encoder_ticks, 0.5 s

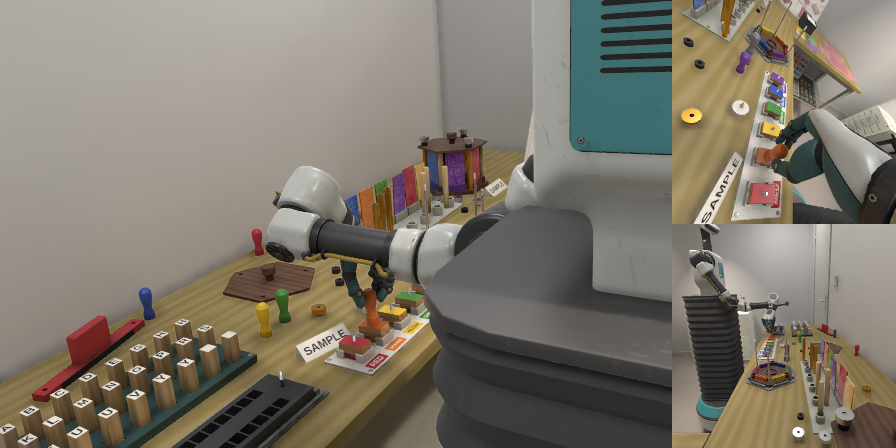R joints 25 -6 68 -41 -104 104, 463 -287 83, 0 0 -100, -30 -95 0, 20, tips 15 28 125, 23 64 126, 7 62 124, -10 43 56, -22 42 51. Torso joints 451. Base. Camera -100 548 546, 56 -76 -32, -82 -56 -10
2330,1979,2826,1580,861,3230,20,15,28,125,23,64,126,7,62,124,-10,43,56,-22,42,51,451,0,0,2048

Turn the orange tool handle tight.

2126,2025,3136,1740,1194,2539,33,15,23,124,23,71,126,7,71,125,-10,40,65,-21,39,58,451,0,0,2048
